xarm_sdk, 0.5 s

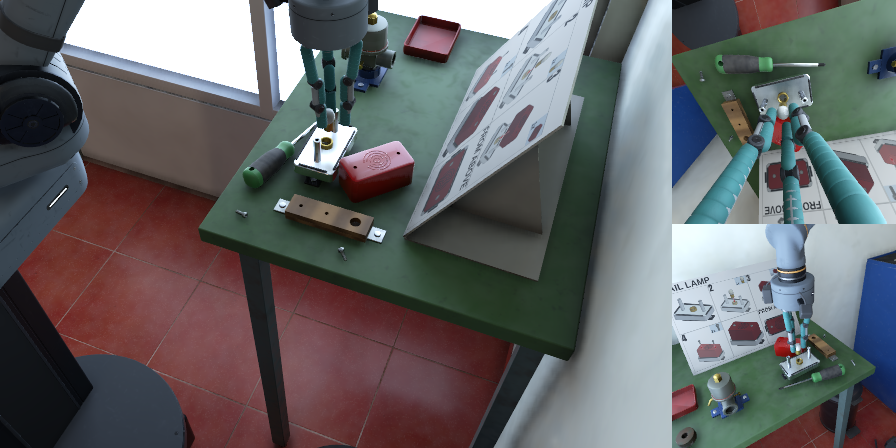R 404 407 98, 4 0 -100, -48 87 -2, 23. Camera 660 -262 706, -22 60 -77, 93 36 1
arm.set_servo_cartesian([404.2, 407.1, 97.8, -178.6, 1.9, -151.0])
arm.set_gripper_position(156)

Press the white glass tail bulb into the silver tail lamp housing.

arm.set_servo_cartesian([402.0, 406.9, 86.9, -178.7, 2.0, -151.1])
arm.set_gripper_position(148)
